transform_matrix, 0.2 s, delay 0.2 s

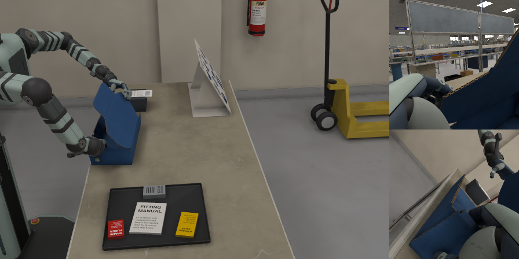R 433 -132 36, -2 29 -96, -3 96 29, 29, tips 13 20 103, 18 61 105, 4 62 104, -11 61 102. L 477 153 157, 10 -80 -59, -93 13 -34, 50, tips 12 -8 104, 18 -71 105, 3 -71 106, -10 -72 102. Base. Camera 864 -1530 975, -3 86 -50, 100 2 -1
right matrix: -0.999 -0.031 -0.018 0.433 -0.035 0.957 0.289 -0.132 0.008 0.289 -0.957 0.036; gripper: 0.029; thumb: 0.013 0.020 0.103; index: 0.018 0.061 0.105; middle: 0.004 0.062 0.104; ring: -0.011 0.061 0.102
left matrix: -0.356 -0.929 0.101 0.477 -0.579 0.134 -0.804 0.153 0.734 -0.344 -0.586 0.157; gripper: 0.050; thumb: 0.012 -0.008 0.104; index: 0.018 -0.071 0.105; middle: 0.003 -0.071 0.106; ring: -0.010 -0.072 0.102
base: 0.000 0.000 0.000

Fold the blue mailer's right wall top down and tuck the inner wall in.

right matrix: -0.999 -0.034 -0.017 0.435 -0.037 0.970 0.238 -0.127 0.008 0.239 -0.971 0.031; gripper: 0.033; thumb: 0.013 0.019 0.102; index: 0.017 0.064 0.105; middle: 0.004 0.066 0.104; ring: -0.011 0.065 0.102
left matrix: -0.355 -0.929 0.100 0.478 -0.577 0.134 -0.805 0.154 0.735 -0.344 -0.584 0.156; thumb: 0.013 -0.008 0.104; middle: 0.003 -0.071 0.105; ring: -0.010 -0.071 0.102
base: 0.000 0.000 0.001
